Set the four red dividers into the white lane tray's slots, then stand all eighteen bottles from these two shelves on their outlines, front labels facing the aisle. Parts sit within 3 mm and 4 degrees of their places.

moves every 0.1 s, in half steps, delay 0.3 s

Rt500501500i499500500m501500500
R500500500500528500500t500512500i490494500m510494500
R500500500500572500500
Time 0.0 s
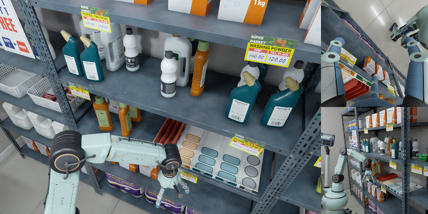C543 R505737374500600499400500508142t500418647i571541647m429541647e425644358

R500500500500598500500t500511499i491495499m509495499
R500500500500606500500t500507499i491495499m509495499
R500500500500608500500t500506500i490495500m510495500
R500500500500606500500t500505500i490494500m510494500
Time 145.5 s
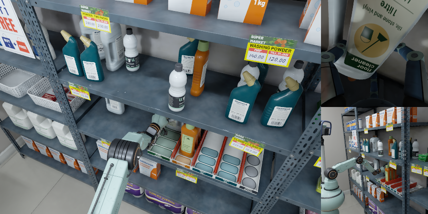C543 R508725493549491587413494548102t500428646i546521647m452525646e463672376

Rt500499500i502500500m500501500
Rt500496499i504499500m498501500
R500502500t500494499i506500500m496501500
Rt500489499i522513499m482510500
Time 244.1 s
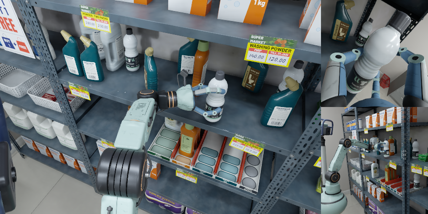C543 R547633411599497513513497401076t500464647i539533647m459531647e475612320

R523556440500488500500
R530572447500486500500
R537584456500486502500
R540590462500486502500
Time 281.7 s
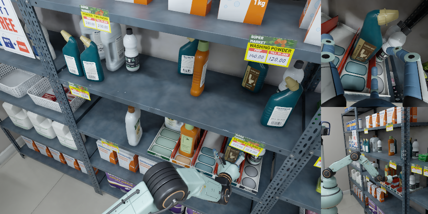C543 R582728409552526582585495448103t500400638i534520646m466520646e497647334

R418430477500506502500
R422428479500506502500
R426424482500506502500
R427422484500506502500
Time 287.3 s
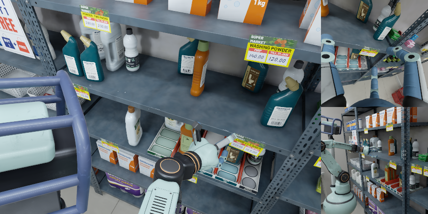C543 R545643368572525565567499426103t500400638i534520646m466520646e480612244

hold
R510498517
R524496539
R540496561
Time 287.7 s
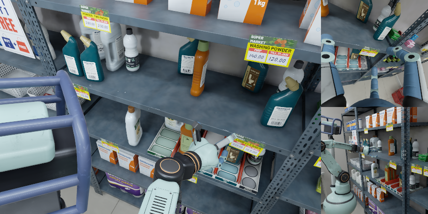C543 R545643368572525565567500426103t500400638i534520646m466520646e480612244

R548496574
R552498580
R553500582
R555500583502500500500
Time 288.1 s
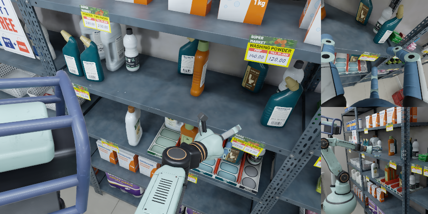C543 R552642377572526565567499426103t500400638i534520646m466520646e480607254

R555500583
R553498582
R555498585
R555500583
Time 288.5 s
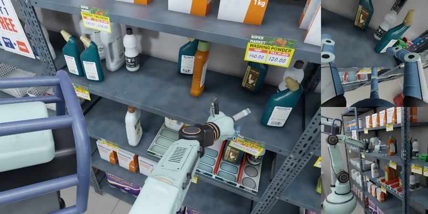C543 R564642396572526565567500426103t500400638i534520646m466520646e485601277

R555500583
R553498584
R553498584
R552500578
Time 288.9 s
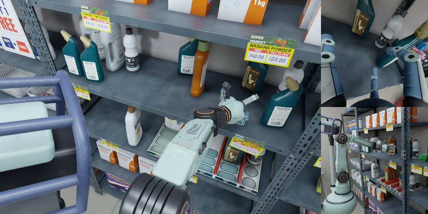C543 R575642412572526565567500426103t500400638i534520646m466520646e494600297

R548498572
R538498556
R526498539
R512496519
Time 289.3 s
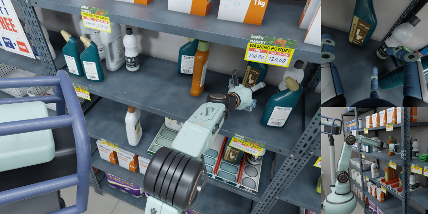C543 R589642431572526565567500426103t500400638i534520646m466520646e503605315

hold
hold
hold
hold
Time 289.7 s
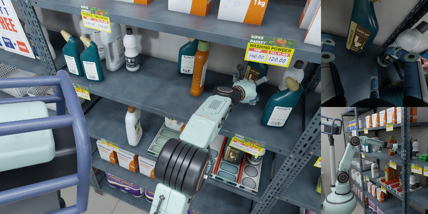C543 R594642439572526565567500426103t500400638i534520646m466520646e508609324

hold
Rt500495496i489493501m511494501
Rt500488490
Ri489493500m512493500
Rt500492493i491495499m510494499
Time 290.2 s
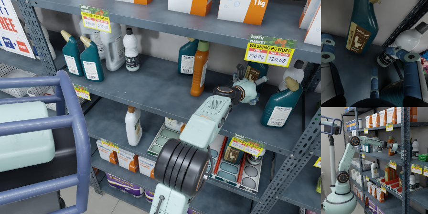C543 R593642439572526565567500426103t500400637i534520646m466520646e508609324

hold
hold
Ri498499500
hold
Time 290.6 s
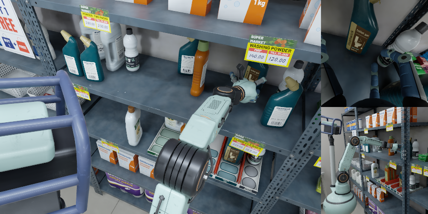C543 R593642439572526565567500426091t500388628i521512647m479512647e508609323

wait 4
R502500500
hold
hold
hold
R511500513
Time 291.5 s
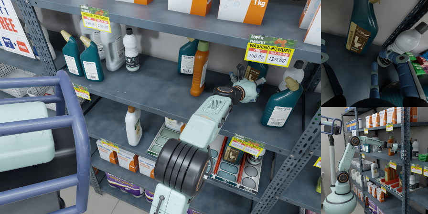C543 R594642439572526565567500426087t500387627i518511647m482510646e508609324

R523500529
R532502542
R537500548500502500500
R537500546
R536500540
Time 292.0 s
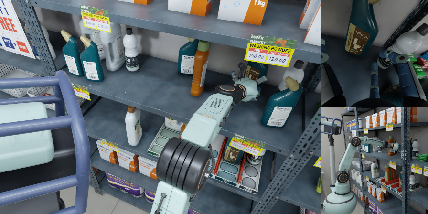C543 R596642441572526565567500426087t500387627i518511647m482510646e510610327

R535498534
R533498530
R529500527
R524500523
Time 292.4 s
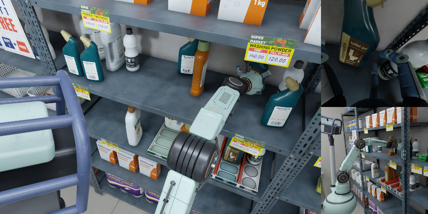C543 R604642451572526564566500425087t500387627i518511647m482510646e516617336

R513498511
R504498502
hold
hold
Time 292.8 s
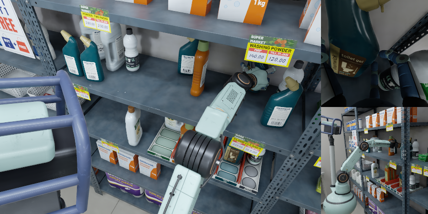C543 R611642457572526564566500425087t500387627i518511647m482510646e521624343

Rt500522516
Rt500529518
Rt500530517
Rt500533512
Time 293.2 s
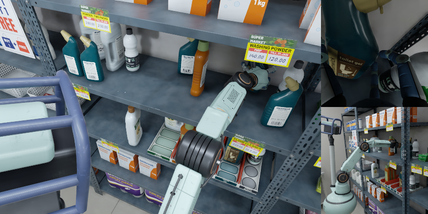C543 R611641457572525564566500425087t500387627i518511647m482510646e521624343

Rt500537510i500498500m499496500
Rt500539508i499494499m499491499
Rt500539505i498486496m499482497
Rt500538503i496479494m504480495
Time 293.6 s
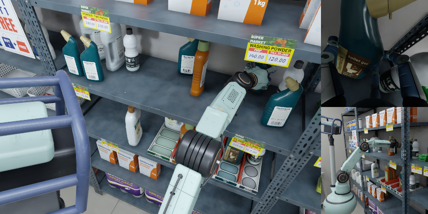C543 R611641458572525564566500425074t500412643i519514647m482515647e521624343

Rt500535503i494478493m507478493
Rt500534505
hold
hold
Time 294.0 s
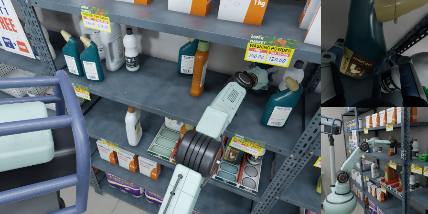C543 R611641458572525564566500425074t500422646i519521648m482522648e521624343

R502498500
R502494500
R500488500
R500480500
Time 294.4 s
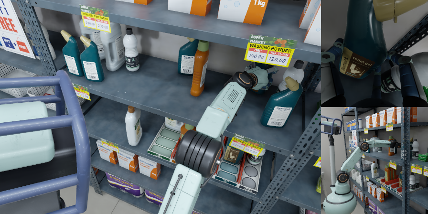C543 R611641458572525564566500425073t500421645i519520648m483521647e521624343

R498470500500500498500
R498470500498500500500
R496476502
R498490500
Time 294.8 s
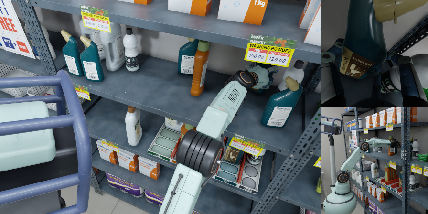C543 R612640458573526564566499425073t500421646i519520648m482521647e521625343

hold
hold
hold
hold
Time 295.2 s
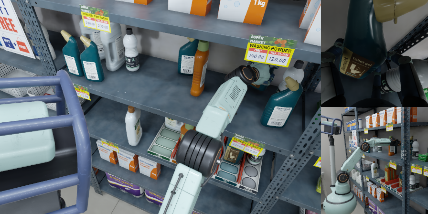C543 R611636458573526563566498425073t500421646i519520648m482521647e521625344

R498496498502500500500
hold
R498496498
hold
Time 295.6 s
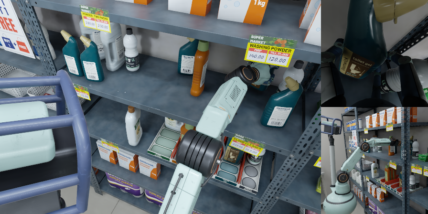C543 R611636458573526563566498425073t500421646i519520648m482521647e521625344

hold
R486498480
R472498461
R454494439
R446498424
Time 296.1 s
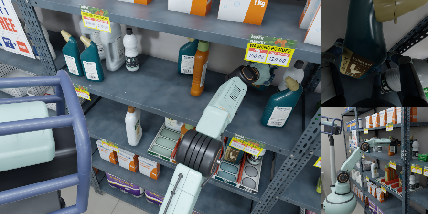C543 R611636458573526563566498425073t500421646i519520648m482521647e521625344

R441498417
R441500417
R439500417
R439500415
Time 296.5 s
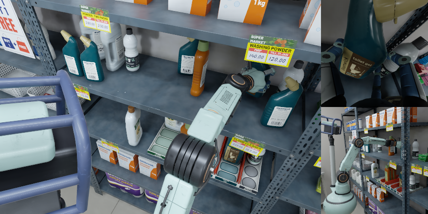C543 R601635444573526564566498425073t500421646i519520648m482521647e513614331

R441500415
R441500413
R441500415
R441500415
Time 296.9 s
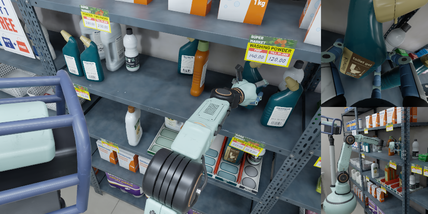C543 R587636426572526564567499426073t500421646i519520648m482521647e502604313

R441500415
R441500415
R441500417
R443498417
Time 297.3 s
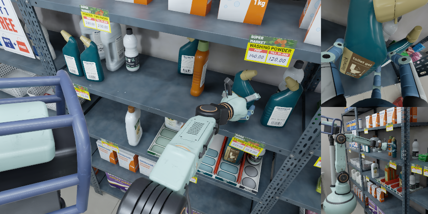C543 R574636407572526564567499426073t500421646i519520647m482521647e492600294

R444498421
R450500426
R462500444
R474498461
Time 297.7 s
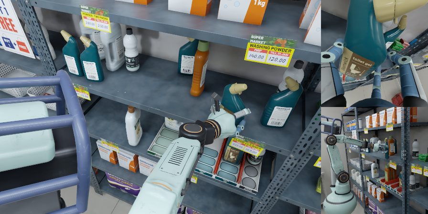C543 R561636389572526564567499425073t500421646i519520648m482521647e484601274

R486498482
hold
hold
hold
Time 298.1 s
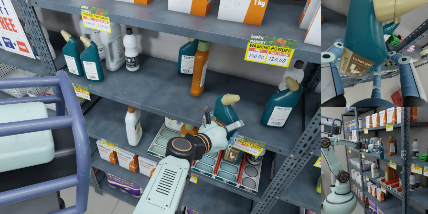C543 R553637378572526564567499425073t500421646i519520648m482521647e480606258

hold
B497504500
B492511500
B486518500
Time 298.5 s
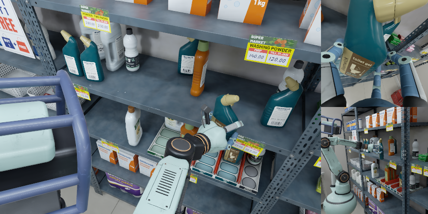C543 R553637378572526564566499425073t500421646i519520648m482521647e480606257

B481524500
B477529500
B475532500
B475532501
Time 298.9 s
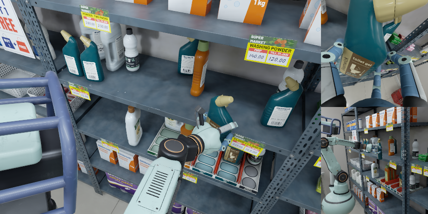C543 R546637377572526564566499425073t500421646i519520648m482521647e475606256

B476530501
B479527500
B482523500
B487516500
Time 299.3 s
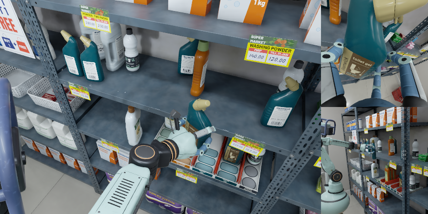C543 R528637372572526564566499425073t500421646i519520648m482521647e458606252

B493509500
hold
hold
hold
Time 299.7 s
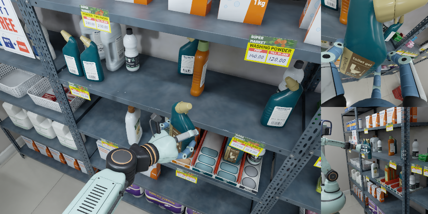C543 R517637369572526564566498425073t500421646i519520648m482521647e446606249

hold
hold
hold
hold
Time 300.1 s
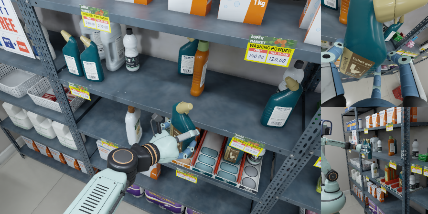C543 R518637370572526564566499425073t500421646i519520648m482521647e445606249

R511516509502498500500
R520534520502496500500
R527546529500494500500
R531552532500492500500
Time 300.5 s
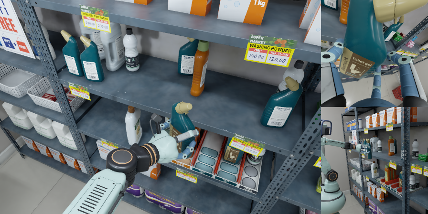C543 R518637370572526564567499425073t500421646i519520648m482521647e445606249

R529552529500492502500
R525546527502492502500
R527546525502494500500
R527550527500494500500
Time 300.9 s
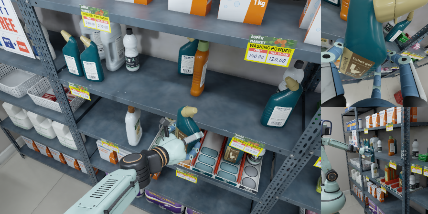C543 R524648376569526568570498429073t500421646i519520647m482521647e445603259

R531556532502492500500
R533564534502490500500
R535576534502488500500
R535586534502488500500
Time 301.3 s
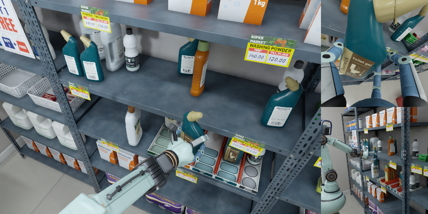C543 R530660383565527571574498433073t500421646i519520648m482521647e449601272

R533592530500488502500
R531592526500488502500
R530592523502488500500
R528592523502488500500
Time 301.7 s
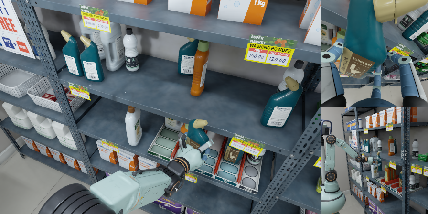C543 R538678390559527576579499439073t500421646i519520647m482521647e461601291

R527584525500488500500
R529572531500490500500
R532562538500492502500
R533554546500492502500
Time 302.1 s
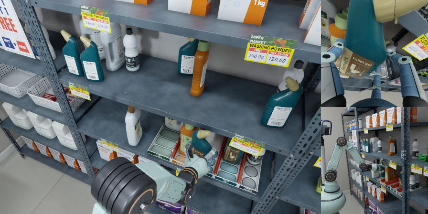C543 R544699396551527581585499447073t500421646i519520647m482521647e478608310

R540552559500492500500
R545550569502490500500
R546546571502490500500
R543538565500492500500
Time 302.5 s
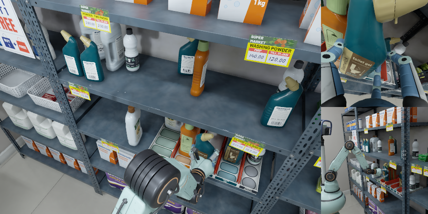C543 R552713406546528585588499453073t500421646i519520647m482521647e491619322

R536534558
R532532558500498500500
R528530557
R524528555
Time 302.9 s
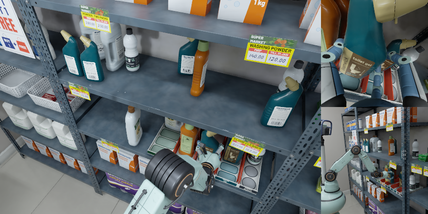C543 R562723422540527588591499459073t500422646i519520647m482521647e502632333

R519522546
R514514534
R508504517502500502500
R502498504
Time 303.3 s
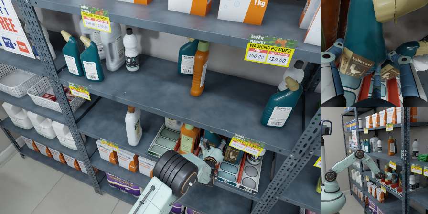C543 R568731434539527588591499459073t500422646i519520647m482521647e506644340

hold
R498494498500500500500
hold
hold
